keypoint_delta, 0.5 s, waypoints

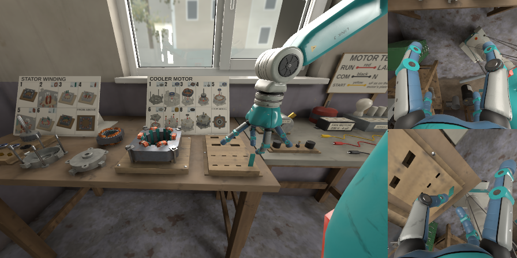R 182 214 318, 0 100 0, -4 0 -100, 24, tips 0 -19 123, 93 0 111, 0 19 123, -96 0 108. L -382 -128 88, 0 100 0, 75 0 66, 126, tips 0 73 123, 73 0 123, 0 -73 123, -73 0 123. Head -41 26. Camera 291, 0 44 90, 100 0 0

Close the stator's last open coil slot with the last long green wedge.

R500527505500499482501499517t500510500i503500497m500491500r500500500 L500500500500500500500500500
